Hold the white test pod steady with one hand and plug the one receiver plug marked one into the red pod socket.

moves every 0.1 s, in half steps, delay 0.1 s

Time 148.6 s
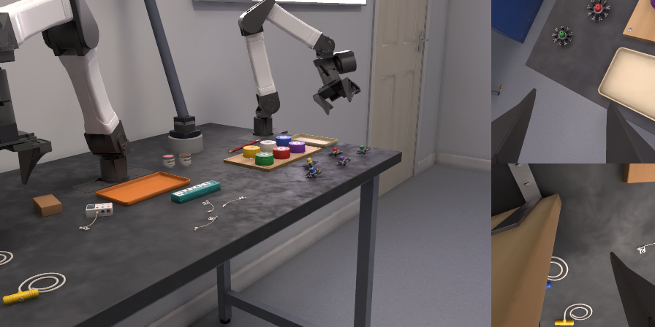C516 R392573452502600500564499577075 L569573618517572433417548529075

hold
R507498503498502499500
R520494509494506499500
R536490524493504501500
R552488546492500503500
R571482548490480504500
R581482534489456506500
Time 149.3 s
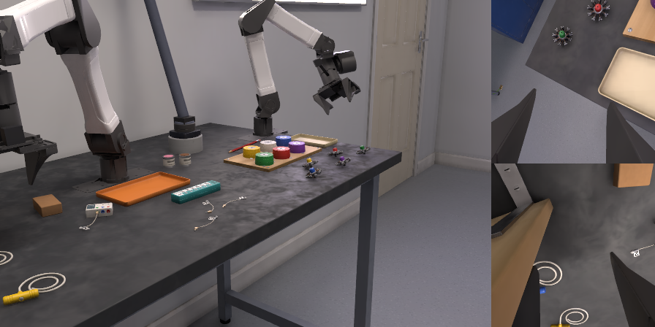C516 R395575455502600502564497577075 L569573618517572433417548529075

R595498512491434505500
R609520488496416505500
R623532476498404504500
R633532474498398504485
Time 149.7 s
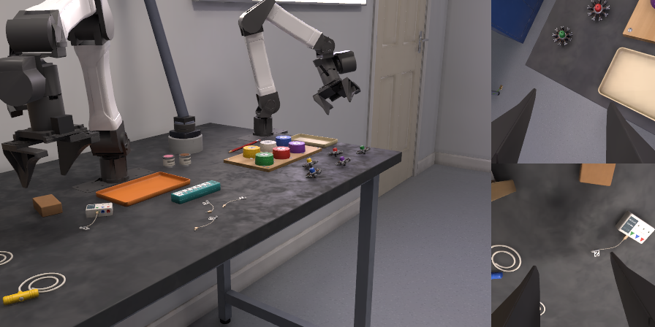C516 R410574461501600502544498590075 L569573618517572433417548529075

R639526481496396505500
R642526493496394505485
R645526507496394505500
R644526518497396503485
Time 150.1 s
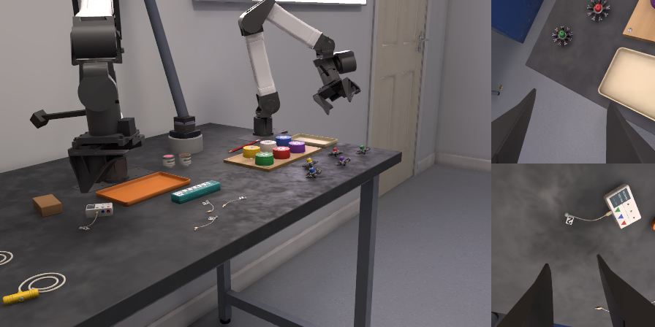C516 R432577459500600502497498600046 L569573618517572433417548529075

R644524529495396502500
R644522540495396502485
R642522554495396502500
R642522565495394502500
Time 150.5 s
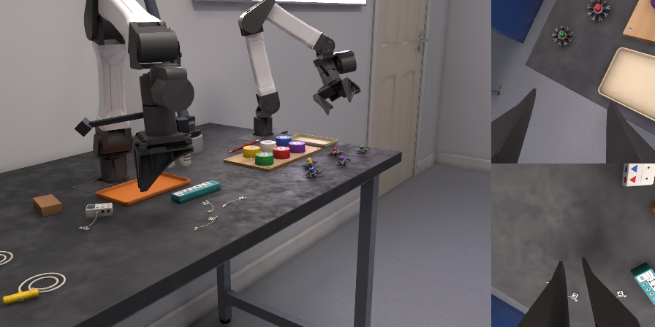C516 R454580464499600502450498586016 L569573618517572433417548529075

R638524574494398499500
R633526581492404499500
R611532576493420497500
R583542561492438499500
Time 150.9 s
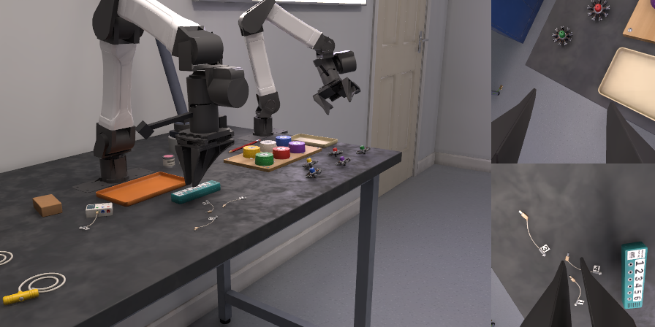C516 R475583477499600501415499552016 L569573618517572433417548529075

R547546542495458502500
R518546523498474506500
R501540507
R496532498498492506500
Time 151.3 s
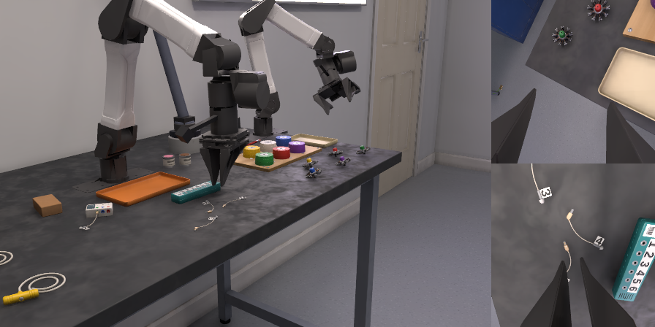C516 R485587487500600500404500529016 L569573618517572433417548529075

hold
hold
R503518493
R518512493498490499500
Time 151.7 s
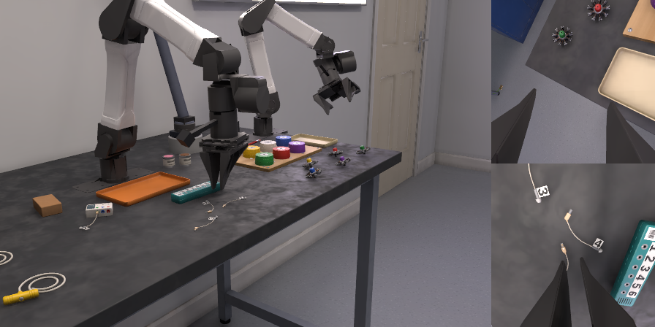C516 R485589487500600500404500528016 L569573618517572433417548529075

R535510493498482495500
R547516492499478493500
R553526492499478491500
R540542498502480496500
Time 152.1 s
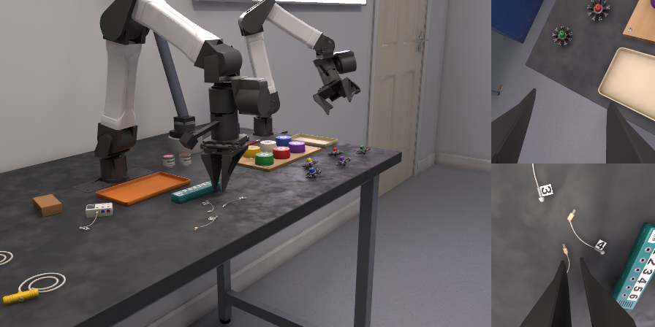C516 R486590487499600501403499524016 L569573618517572433417548529075

R522554505504486500500
R509552508506490502500
R502546512
R496538514505494504500
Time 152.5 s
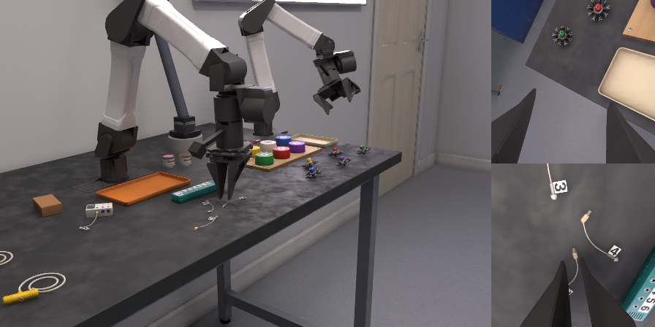C516 R488594487499600501402499519016 L569573618517572433417548529075

hold
hold
hold
R505522504503488503500
R504522502504480506500
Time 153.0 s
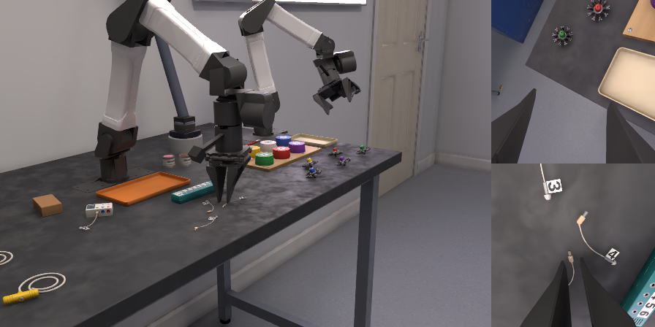C516 R488596488498600501402498518016 L569573618517572433417548529075

R502526501506480507500
R499528502505482509500
R499524502
R499520502504492506500
